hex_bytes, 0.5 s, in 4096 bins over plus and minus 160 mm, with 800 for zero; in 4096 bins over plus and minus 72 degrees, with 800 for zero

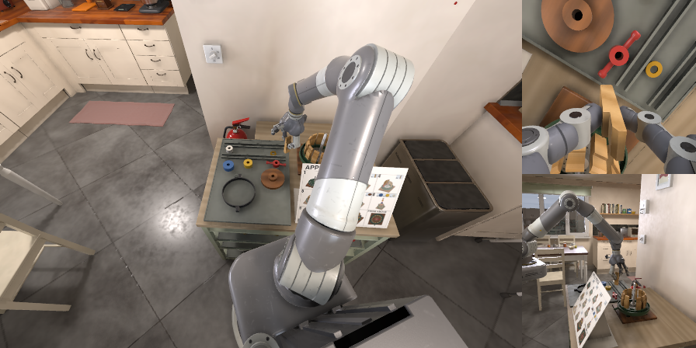R 133 711 693, -4 100 7, -47 -8 88, 10, tips 0 -17 175, 30 95 176, 0 16 177, -30 95 176. Base. Camera 907, 0 81 58, 100 0 0

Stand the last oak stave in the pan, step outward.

1F54E85AC7FF81A64AFFF800800800800800800800800800800800800800800800
